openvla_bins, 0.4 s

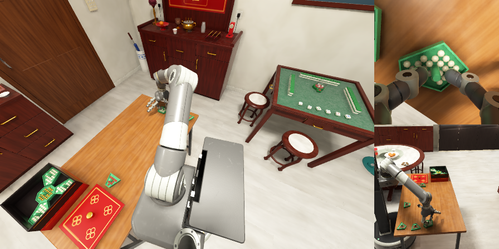R -204 -149 1066, -9 62 78, -95 19 -26, 22, tips 0 -24 176, 30 125 157, 0 21 178, -30 124 157. Base. Head -76 53. Camera 812, 0 -60 -80

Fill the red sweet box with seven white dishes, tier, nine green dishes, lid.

128 128 128 128 128 128 16 128 133 128 128 128 128 128 124 128 128 128 128 128 128 128 128 128
